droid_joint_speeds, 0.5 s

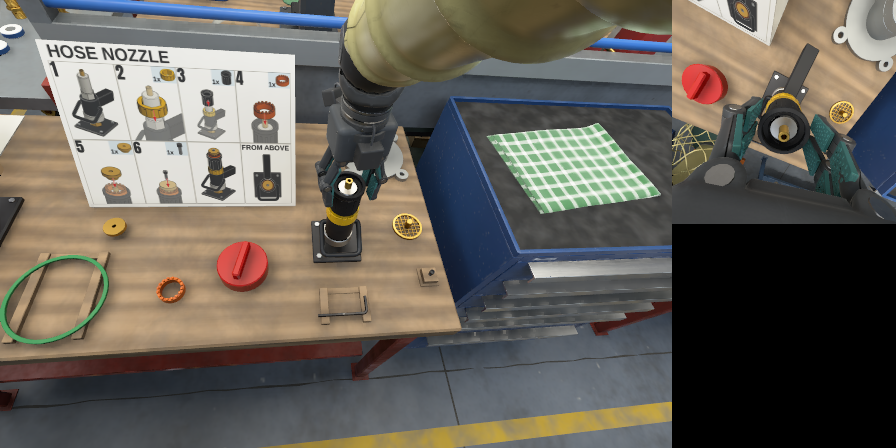R joints 154 12 -13 100 -6 -52 166, 717 -432 187, 0 -1 -100, 2 -100 1, 64. Torso joints 553. Camera 402 -285 599, 50 -22 -84, -24 -96 11

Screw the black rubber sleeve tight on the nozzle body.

[0.02, 0.13, 0.11, 0.00, -0.21, -0.02, -0.44, 0.39, 0.001]
